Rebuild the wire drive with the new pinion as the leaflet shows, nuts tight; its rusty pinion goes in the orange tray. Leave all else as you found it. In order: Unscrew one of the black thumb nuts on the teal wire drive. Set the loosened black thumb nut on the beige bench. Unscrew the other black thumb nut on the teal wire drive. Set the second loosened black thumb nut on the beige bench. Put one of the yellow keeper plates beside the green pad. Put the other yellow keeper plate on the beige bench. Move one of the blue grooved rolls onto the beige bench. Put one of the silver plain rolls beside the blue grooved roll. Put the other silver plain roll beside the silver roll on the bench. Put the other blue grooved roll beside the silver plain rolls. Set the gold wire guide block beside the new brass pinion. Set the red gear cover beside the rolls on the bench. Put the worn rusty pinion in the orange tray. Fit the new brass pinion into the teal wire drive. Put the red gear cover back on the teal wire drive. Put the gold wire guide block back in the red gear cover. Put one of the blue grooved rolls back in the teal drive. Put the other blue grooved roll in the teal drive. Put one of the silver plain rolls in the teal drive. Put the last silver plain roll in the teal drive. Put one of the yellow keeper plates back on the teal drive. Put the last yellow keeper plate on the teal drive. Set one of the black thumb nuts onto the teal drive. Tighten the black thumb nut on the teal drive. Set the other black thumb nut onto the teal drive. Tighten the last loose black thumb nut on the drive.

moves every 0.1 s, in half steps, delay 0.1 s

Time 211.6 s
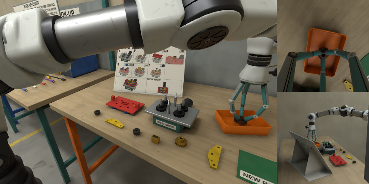C525 R594586365500600499458500409015t500488699i512508699m487508699e520496314

Rt500502500i496499499m504498499
Rt500499500i501500500m499500500
R494494499t500499500i501501500m499501500
Rt500498500i501501500m499501500
Rt500498500i502501500m498501500
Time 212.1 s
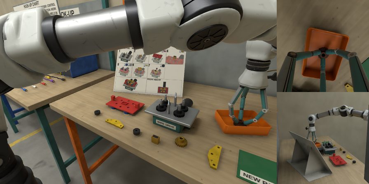C525 R594589365500600500458500409019t500486699i514509699m485509700e520496315

Rt500494500i504502500m496502500
Rt500494500i504502500
Rm498501500
Rt500498500
R495496497
R493496496
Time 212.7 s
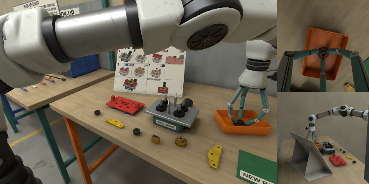C525 R594589365500600500458500409030t500479699i518511699m481511700e520496315

hold
hold
hold
R494486499
R494474499
R494458499
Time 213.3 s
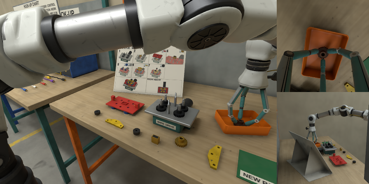C525 R594589365500600500457500409030t500479699i518511699m481511700e520496314

R494448499500498500500
R484442496500494500500
R469442493500486500500
R444442483500476500500
R423442476500468500500
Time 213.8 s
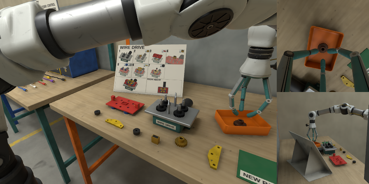C525 R592578364501600500461500408030t500479699i518511699m481511700e519490311

R404446469500462500500
R393452467500458502500e477498398
R385460467500456502500e480524401
R383468466498456501500
R381476464498456501500
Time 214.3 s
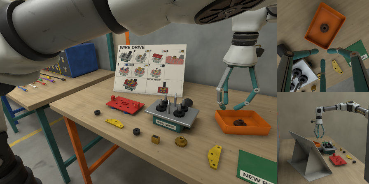C525 R572567358501600501490501401030t500479699i518511699m481511700e514486287

R380484462497456503500
R380500462499456504500
R383516464499456504500
R392538469497458503500e483666469
R406558472497464503500e473632473
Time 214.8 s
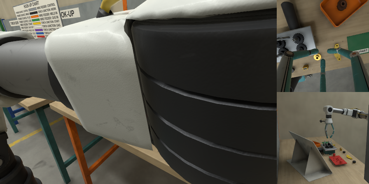C525 R546565349501600501524501403030t500479699i518511699m481511700e510511268

R429570477496474501500e471580473
R455570483498486501500e475548476
R477556493e483528484
R489542495e489514487
R494522499
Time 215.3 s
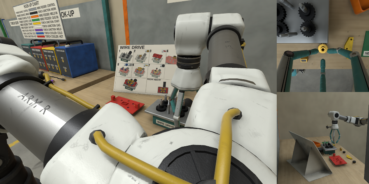C525 R531580345501600500542500409030t500479699i518511699m481511700e505531263

hold
hold
R498498500
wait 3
R498498501
R500498502
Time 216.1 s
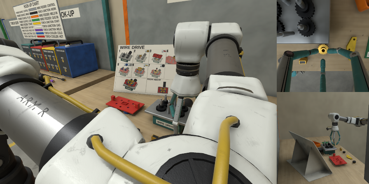C525 R531583345500600500542500409030t500479699i518511699m481511700e504531262

hold
hold
hold
R498506500
R500516500
R500526500
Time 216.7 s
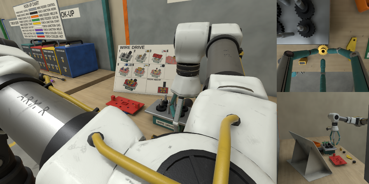C525 R531584345500600500542500409030t500479699i518511699m481511700e504531262

R500528500
R498524501
R498518501t500502500i498498500m503498500
R498510500t500504500i496497500m505497500
R498504500t500504500
